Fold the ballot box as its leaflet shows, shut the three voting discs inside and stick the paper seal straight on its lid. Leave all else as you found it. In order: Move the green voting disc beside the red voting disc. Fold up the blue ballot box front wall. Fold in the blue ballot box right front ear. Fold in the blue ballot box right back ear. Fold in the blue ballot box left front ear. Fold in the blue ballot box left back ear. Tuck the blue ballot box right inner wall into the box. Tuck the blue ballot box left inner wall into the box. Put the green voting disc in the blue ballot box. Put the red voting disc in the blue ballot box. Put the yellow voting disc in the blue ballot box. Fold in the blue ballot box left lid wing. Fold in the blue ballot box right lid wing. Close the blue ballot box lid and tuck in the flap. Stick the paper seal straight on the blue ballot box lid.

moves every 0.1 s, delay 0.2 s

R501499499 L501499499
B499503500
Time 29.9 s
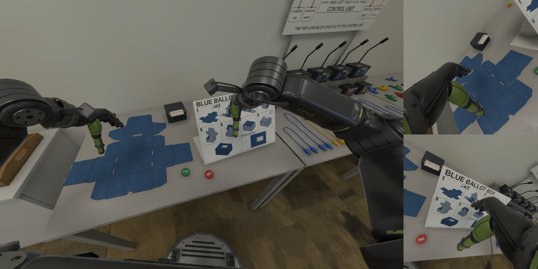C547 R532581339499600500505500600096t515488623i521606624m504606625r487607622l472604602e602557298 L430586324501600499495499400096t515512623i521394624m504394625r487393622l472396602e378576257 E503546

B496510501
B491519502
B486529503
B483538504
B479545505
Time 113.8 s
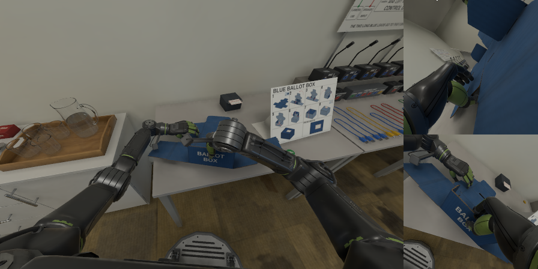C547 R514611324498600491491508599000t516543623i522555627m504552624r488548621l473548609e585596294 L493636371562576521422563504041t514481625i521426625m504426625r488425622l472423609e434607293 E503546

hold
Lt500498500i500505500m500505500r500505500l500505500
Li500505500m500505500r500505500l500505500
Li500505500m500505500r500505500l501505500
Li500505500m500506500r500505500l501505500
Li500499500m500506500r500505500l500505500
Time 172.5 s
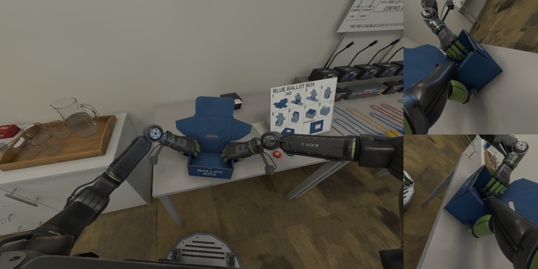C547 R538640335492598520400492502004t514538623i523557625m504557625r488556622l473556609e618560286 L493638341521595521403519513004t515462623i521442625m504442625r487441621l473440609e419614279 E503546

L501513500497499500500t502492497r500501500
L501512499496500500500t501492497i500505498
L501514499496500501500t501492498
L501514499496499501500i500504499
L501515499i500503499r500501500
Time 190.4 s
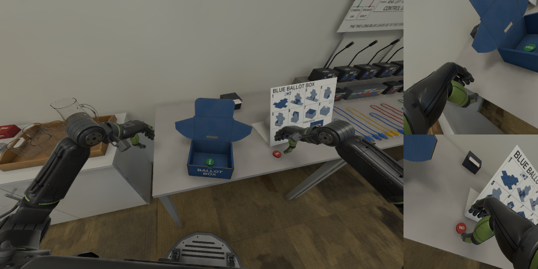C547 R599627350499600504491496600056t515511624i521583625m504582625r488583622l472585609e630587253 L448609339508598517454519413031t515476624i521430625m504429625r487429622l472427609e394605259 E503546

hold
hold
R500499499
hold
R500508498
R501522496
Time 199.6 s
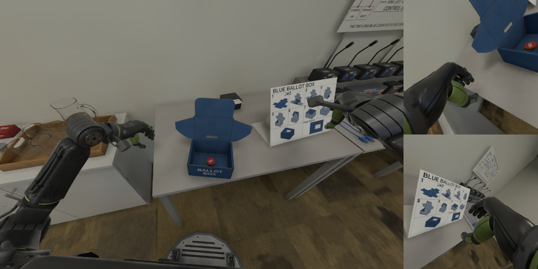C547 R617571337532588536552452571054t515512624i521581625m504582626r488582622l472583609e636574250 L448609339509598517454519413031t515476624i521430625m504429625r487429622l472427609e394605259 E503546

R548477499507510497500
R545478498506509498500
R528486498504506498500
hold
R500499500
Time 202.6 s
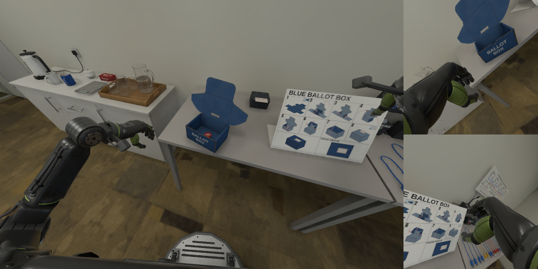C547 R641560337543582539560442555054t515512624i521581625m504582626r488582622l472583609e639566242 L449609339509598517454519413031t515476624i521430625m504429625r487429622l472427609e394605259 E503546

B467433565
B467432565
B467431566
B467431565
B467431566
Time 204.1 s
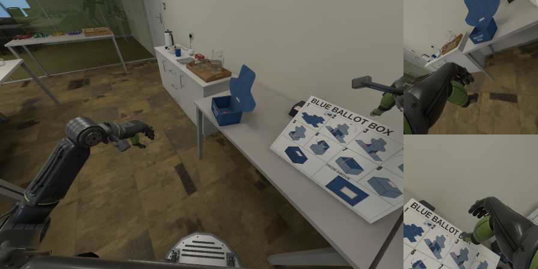C547 R641560337543582539560442555054t515512624i521581625m504582626r488582622l472583609e639566243 L448609339509598517454519413031t515476624i521430625m504429625r487429622l472427609e394605260 E503546

B474447552
B475450549
B476453546
B477455543
B478458540
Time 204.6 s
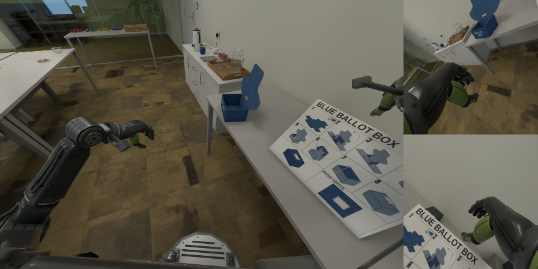C547 R641560337543582539560442555054t515512624i521581625m504582626r488582622l472583609e638566242 L448609339508598517454519413031t515476624i521430625m504429625r487429622l472427609e393605259 E503546

B480462537
B482466534
B484469530
B485472527
B487476523
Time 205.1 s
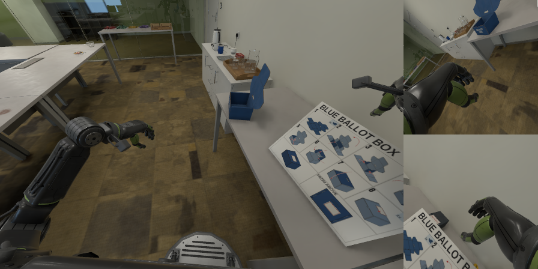C547 R641560337543582539560442555054t515512624i521581625m504582626r488582622l472583609e638567242 L448609339508598517454519413031t515476624i521430625m504429625r487429622l472427609e393605259 E503546

B489480520
B491484516
B493487513
B496491509
B498495505
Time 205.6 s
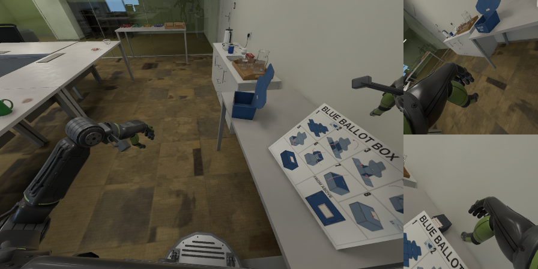C547 R641560337543582539560442555054t515512624i521581625m504582626r488582622l472583609e638567242 L448609339508598517454519413031t515476624i521430625m504429625r487429622l472427609e393605259 E503546

hold
hold
hold
hold
hold
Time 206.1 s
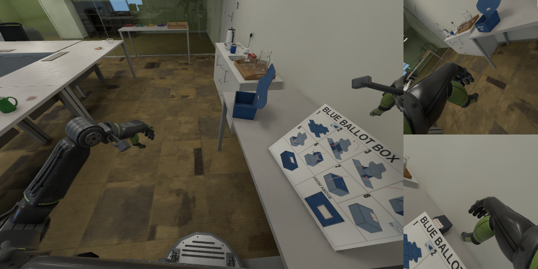C547 R641560337543582539560442555054t515512624i521581625m504582626r488582622l472583609e639566242 L448609339508598517454519413031t515476624i521430625m504429625r487429622l472427609e394605259 E503546

E495499
E477496
E448490
E415484
E385478
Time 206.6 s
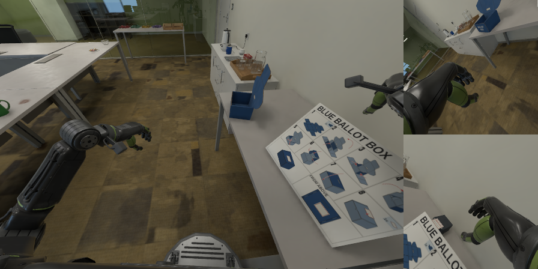C546 R632561347539582542555442560054t515512624i521581625m504582626r488582622l472583609e637567253 L440609334507598517461519410031t515476624i521430625m504429625r487429622l472427609e391605250 E499545

E362474
E349472
E346471
E353472
E370475
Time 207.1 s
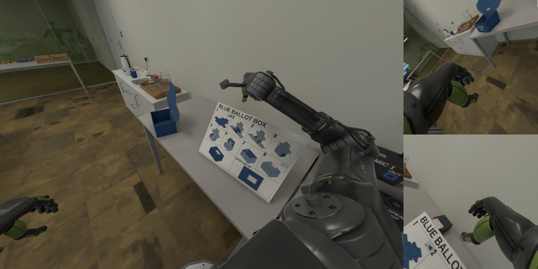C538 R524564399502582558503442582054t515512624i521581625m504582626r488582622l472583609e589570331 L387612264494598518530519406031t515476624i521430625m504429625r487429622l472427609e405608169 E458538

E395480
E428487
hold
hold
hold
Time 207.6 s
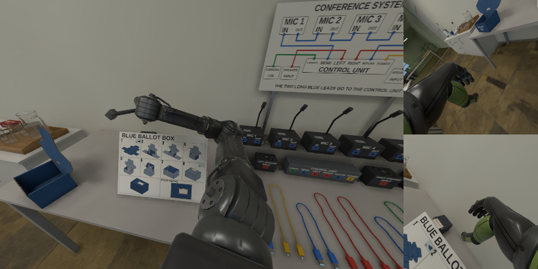C533 R433566384473582551461442572054t515512624i521581625m504582626r488582622l472583609e524572359 L385614197486598512573519434031t515476624i521430625m504429625r487429622l472427609e449611125 E427532

hold
hold
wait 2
R516501510497503500500
R531503519493506499500
R540503524492508499500e551425487
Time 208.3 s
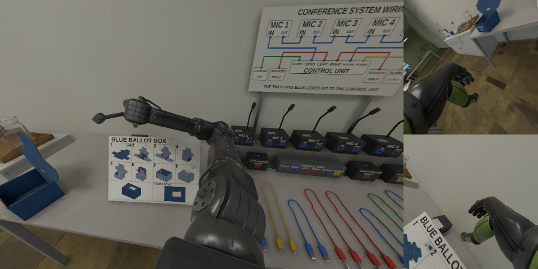C532 R431566383472582550459443571054t515512624i521581625m504582626r488582622l472583609e522572359 L385615195486598512574519436031t515476624i521430625m504429625r487429622l472427609e451611124 E426532

R542503525491509499500
R545503527490510499500
R544504528490510499500
R543504529491510499500
R543504528491509499500
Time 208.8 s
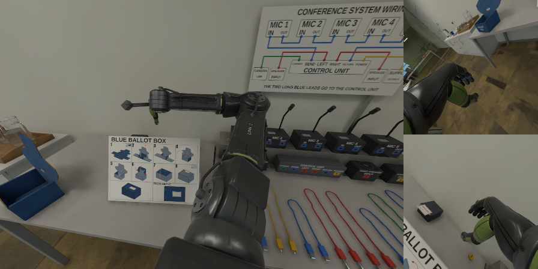C532 R452569397481590540471456585054t515512624i521581625m504582626r488582622l472583609e544542352 L385614195486598512574519436031t515476624i521430625m504429625r487429622l472427609e451611124 E426532

R542506528491509499500
R540508528491510499500
R536513528491509499500
R532519527492508499500
R527526527492507500500
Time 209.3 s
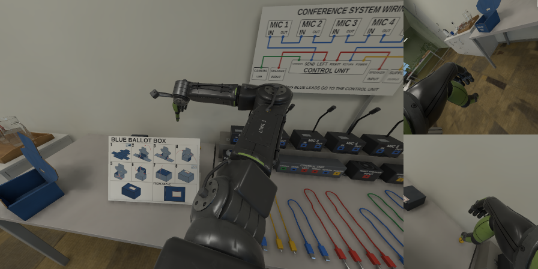C532 R477575414489596525488474596054t515512624i521581625m504582626r488582622l472583609e555534344 L385614195486598512574519436031t515476624i521430625m504429625r487429622l472427609e451611124 E426532

R522532527492506501500
R519536527493505501500
R517539527493505501500
R515541525493505502500
R513542523493505502500
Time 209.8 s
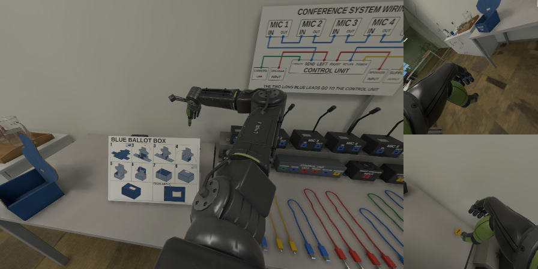C532 R488591427490599512498487599054t515512624i521581625m504582626r488582622l472583609e554538346 L385614195486598512574519436031t515476624i521430625m504429625r487429622l472427609e451611124 E426532

R510543519495504501500
R506546514
R503548510
R501548508
R501534505
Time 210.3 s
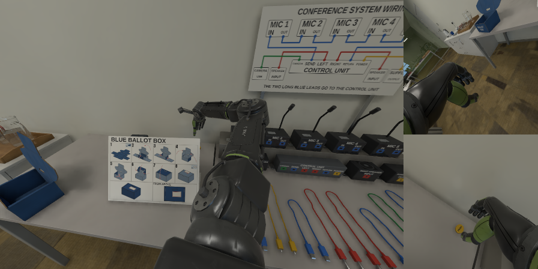C532 R494616437488599503504497600054t515512624i521581625m504582626r488582622l472583609e547547352 L385614195486598512574519436031t515476624i521430625m504429625r487429622l472427609e451611124 E426532

R500514501
hold
hold
hold
hold
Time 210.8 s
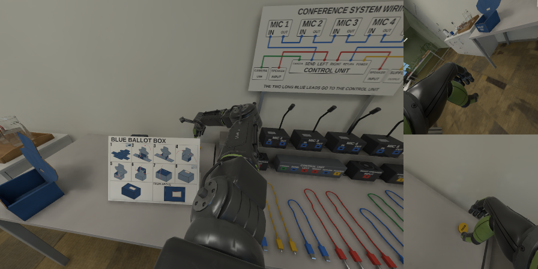C532 R494627439488599504504497600054t515512624i521581625m504582626r488582622l472583609e542553355 L385614195486598512574519436031t515476624i521430625m504429625r487429622l472427609e451611123 E426532

hold
R499498499
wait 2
R503513501
R507528503
R509535504
R508533504
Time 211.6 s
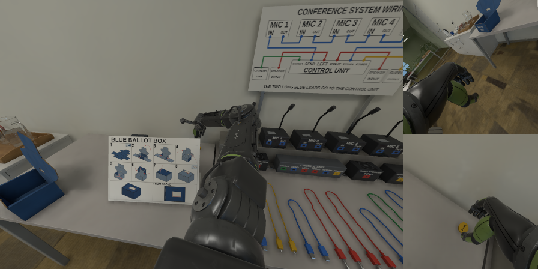C532 R495633440488599504504497600054t515512624i521581625m504582626r488582622l472583609e541555356 L385614195486598512574519436031t515476624i521430625m504429625r487429622l472427609e451611124 E426532

R505526502
R502518500
R501513499
R501511499
R500506499
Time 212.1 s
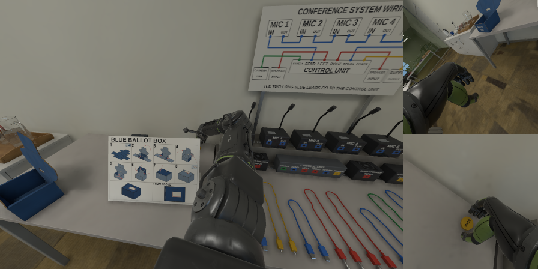C532 R498647441488599504504497600054t515512624i521581625m504582626r488582622l472583609e536561357 L385614195486598512574519436031t515476624i521430625m504429625r487429622l472427609e451611123 E426532

R500501500
hold
Rt500507500i500494500m500494500r500494500l500494500
Rt500513500i500488500m500487500r500488500l500488500
Ri500488500r500488500l500488500
